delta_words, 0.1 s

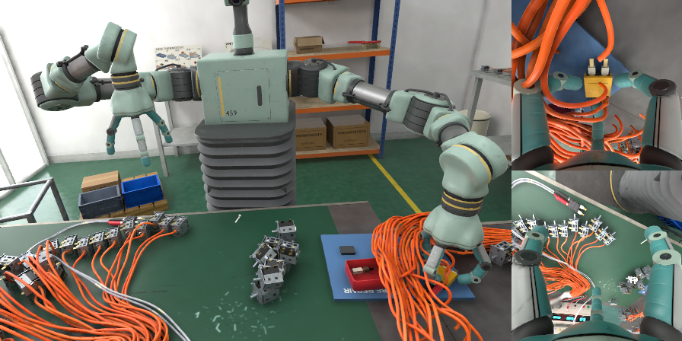R -298 277 731, 0 100 0, 99 0 -11, 142, tips 0 -82 147, 71 41 147, -71 41 147. L 329 484 478, -7 100 -5, 92 4 -39, 46, tips 0 37 138, 28 -15 133, -22 -10 132. Base. Camera 510, -3 44 90, 100 7 0

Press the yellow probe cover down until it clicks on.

R right 0 tipaway 0 L up 17 open 10t500499500i503498504m491493505 B500500500
